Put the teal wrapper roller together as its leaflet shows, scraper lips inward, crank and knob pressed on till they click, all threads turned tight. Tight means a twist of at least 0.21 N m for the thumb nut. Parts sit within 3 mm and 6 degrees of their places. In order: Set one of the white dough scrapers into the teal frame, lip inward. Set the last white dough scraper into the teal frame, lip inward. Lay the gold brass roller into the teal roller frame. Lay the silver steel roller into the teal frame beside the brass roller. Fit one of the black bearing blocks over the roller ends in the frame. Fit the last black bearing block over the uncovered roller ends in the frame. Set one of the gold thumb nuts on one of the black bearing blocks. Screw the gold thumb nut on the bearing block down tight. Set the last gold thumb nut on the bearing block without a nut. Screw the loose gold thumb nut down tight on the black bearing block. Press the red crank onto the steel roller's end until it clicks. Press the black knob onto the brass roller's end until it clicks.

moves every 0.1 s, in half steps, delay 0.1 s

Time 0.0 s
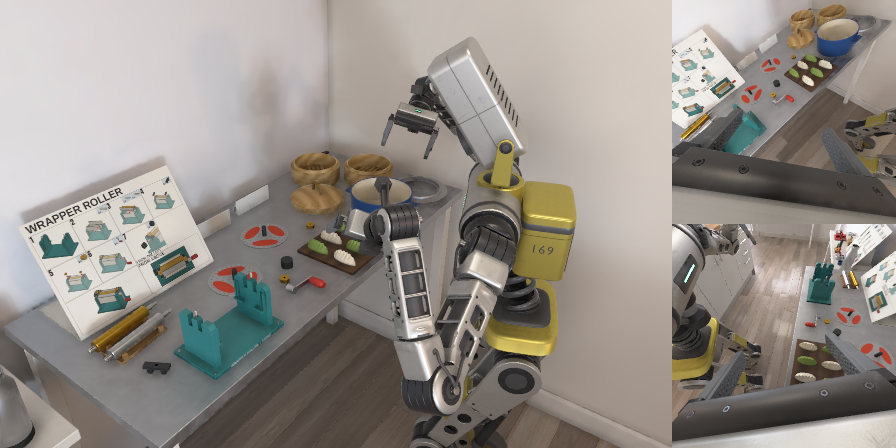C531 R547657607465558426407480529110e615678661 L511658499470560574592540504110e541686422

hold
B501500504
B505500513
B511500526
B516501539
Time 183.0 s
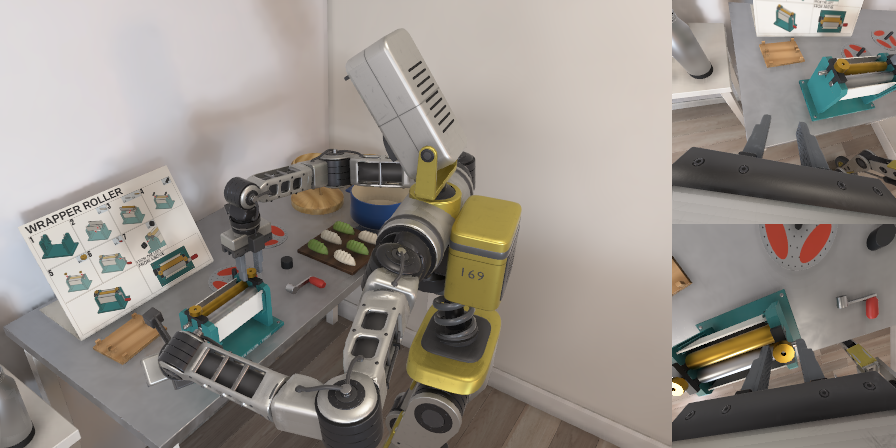C531 R450700525501600501553499585035e501654575 L422696447464571561587500550036e505652379

R500500500500394500500
R500498500500394500500
R500498500498394500500
R500500500498394498500
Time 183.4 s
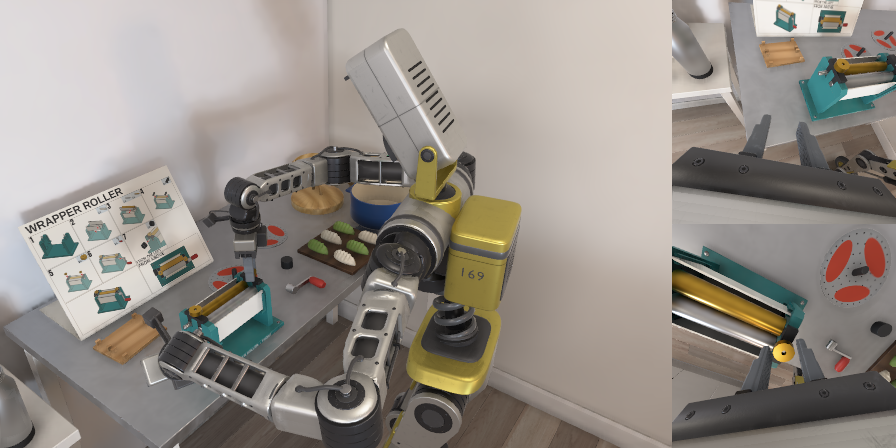C531 R450700525500600501476499597035e501652575 L422696447464571561587500550036e505652379

R500502500500394498500
R500500500500394500500
R500498500500394500500
R500500500500394500500
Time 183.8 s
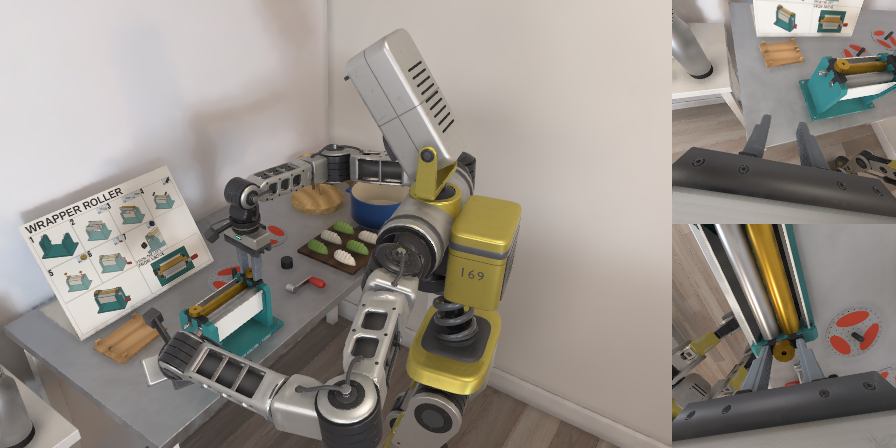C531 R450700525500600502413499550035e501651575 L422696447464571561587500550036e505652379

R500502498500394500500e500502500
R500500500498394498500
R500500500498394498500
R500500500500394500500
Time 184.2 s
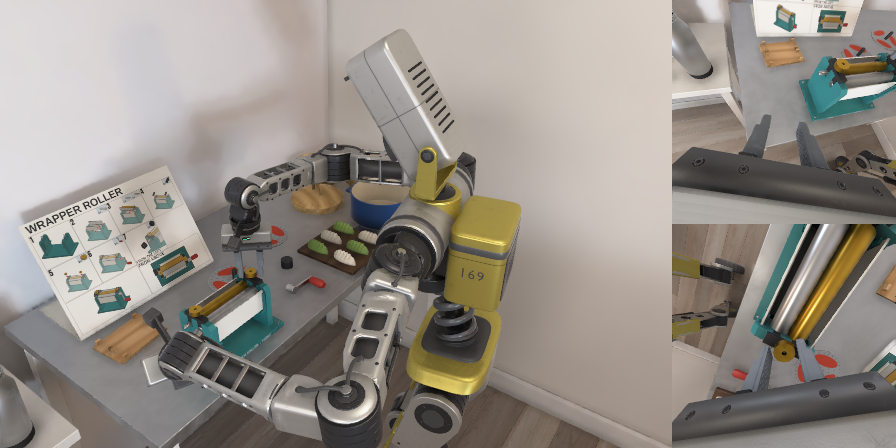C531 R450700525500600501404501472035e501651576 L422696447464571561587500550036e505652379

R500500500500394500500
R500500500500394500500
R500500500500394500500
R500500500500394498500
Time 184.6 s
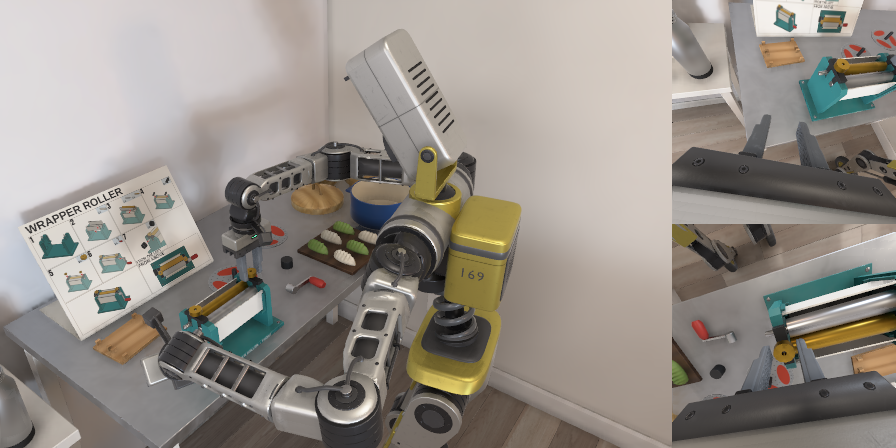C531 R450700525500600501454501411035e501650576 L422696447464571561587500550036e505652379

R500500500500394498500
R500500500500418500500
R500500500500460500500
hold
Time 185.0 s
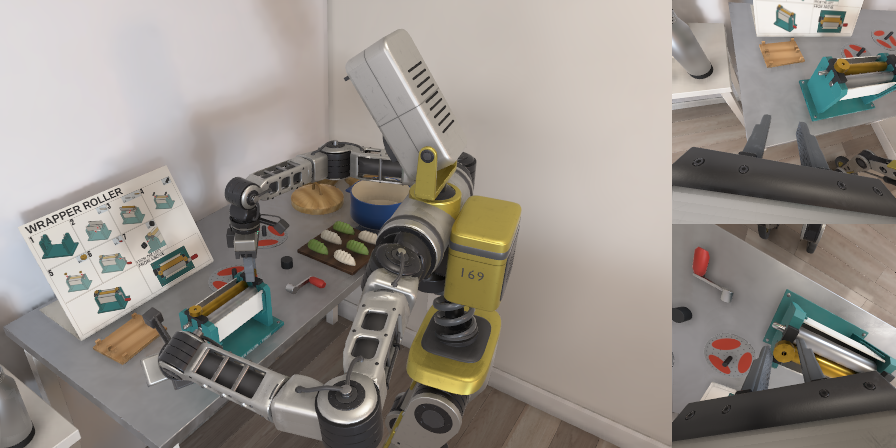C531 R450700525500600501510501400035e501649576 L422696447464571561587500550036e505652379

hold
R500500500500502500489
hold
hold
R500500500500500500494
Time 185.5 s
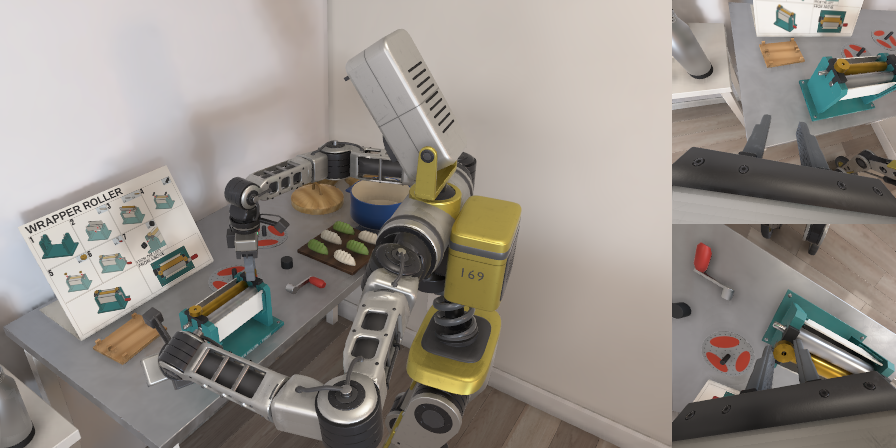C531 R450700525500600501509501400027e501649576 L422696447464571561587500550036e505652379

R500500500500506500500
R500500500500544500500
R500500500500586500500
R500500500500602502500
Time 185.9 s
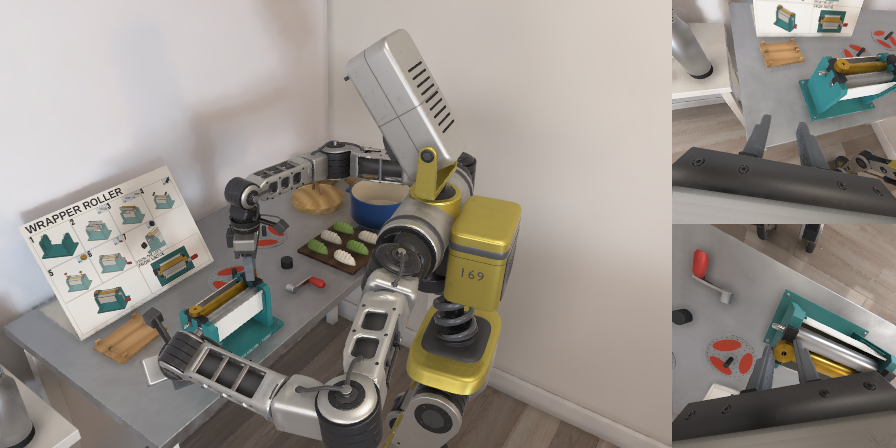C531 R450700525500600501486501401027e501649576 L422696447464571561587500550036e505652379

R500500500500606502500e500512500
R500500500500606500500
R500500500500606500500
R500500500500606500500
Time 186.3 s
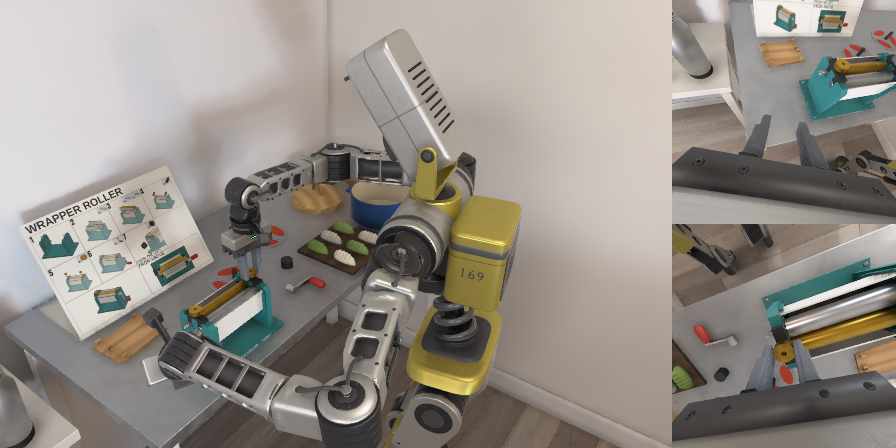C531 R450700525500600501419501441027e501651575 L422696447464571561587500550036e505652379

R500500500502606500500
R500500500502606500500
R500500500500606502500
R500500500500606502500
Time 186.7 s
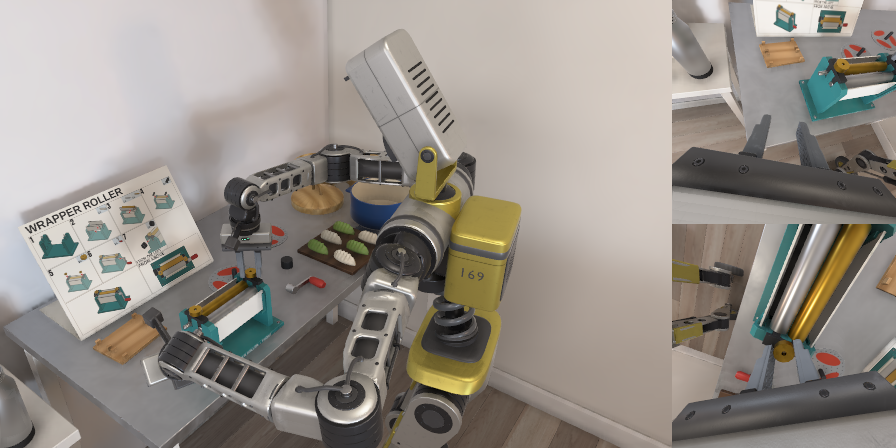C531 R450700525501600501401500517027e501652575 L422696447464571561587500550036e505652379

R500500502500608502500
R500500500502608500500
R500500500502606500500
R500500500502606502500
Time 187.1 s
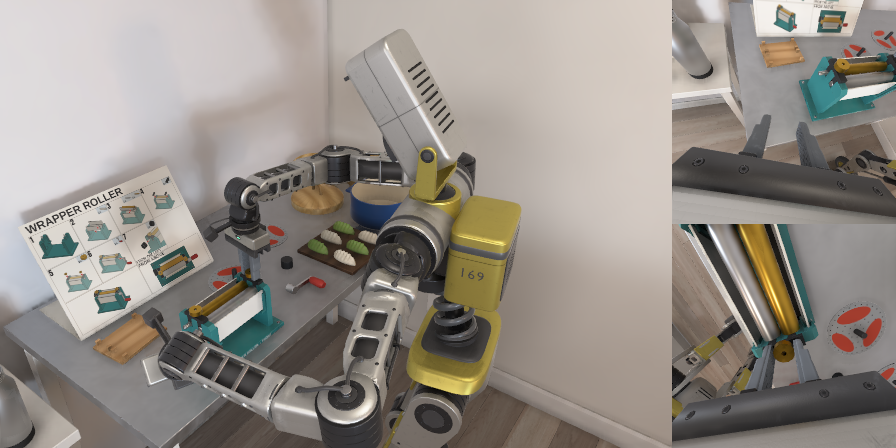C531 R450700525501600501445499583027e501652575 L422696447464571561587500550036e505652379

R500500500502606502500
R500500500500606500500e500512498
R500500500500606500500
R500500500502606500500
